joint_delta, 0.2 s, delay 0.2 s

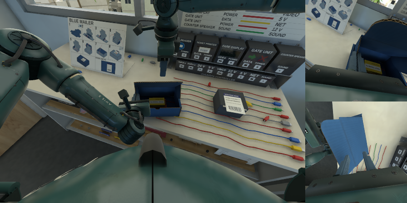R joints 115 16 -110 85 111 -78 -26, 498 -38 985, 9 0 -100, 100 -2 9, 40. L joints 94 13 -132 124 12 -100 137, 461 71 867, 94 5 -34, 7 -100 6, 2. Torso joints 334. Base. Head 0 50. Camera 107 0 1257, 64 0 -77, 0 -100 0

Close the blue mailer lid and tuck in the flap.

R490484502525487514522500 L499499499499498497501498 B500500500
